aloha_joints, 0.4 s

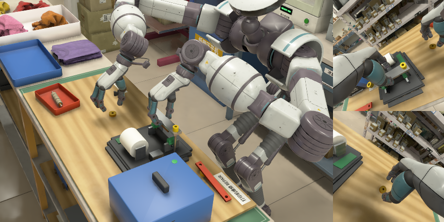R joints 140 46 -99 116 63 -77 77, 751 -112 920, -1 -1 -100, 100 -3 -1, 50, tips 22 23 154, 30 93 155, 6 93 154. L joints 126 51 -72 126 67 -94 70, 672 137 989, -2 0 -100, -100 1 2, 25, tips 21 -35 156, 31 -81 157, 4 -81 157. Torso joints 276. Base. Camera 1303 1100 1815, -46 -68 -57, -84 54 3
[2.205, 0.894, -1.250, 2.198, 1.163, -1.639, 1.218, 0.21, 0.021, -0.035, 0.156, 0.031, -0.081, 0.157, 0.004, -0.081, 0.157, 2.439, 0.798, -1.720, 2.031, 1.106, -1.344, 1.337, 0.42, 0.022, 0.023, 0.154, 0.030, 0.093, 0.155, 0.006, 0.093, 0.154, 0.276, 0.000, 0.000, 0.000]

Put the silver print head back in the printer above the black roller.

[2.201, 0.894, -1.251, 2.200, 1.158, -1.637, 1.219, 0.09, 0.021, -0.073, 0.144, 0.030, -0.064, 0.152, 0.006, -0.062, 0.149, 2.439, 0.798, -1.720, 2.031, 1.106, -1.344, 1.337, 0.42, 0.021, 0.023, 0.154, 0.030, 0.093, 0.155, 0.006, 0.093, 0.154, 0.276, 0.000, 0.000, 0.000]
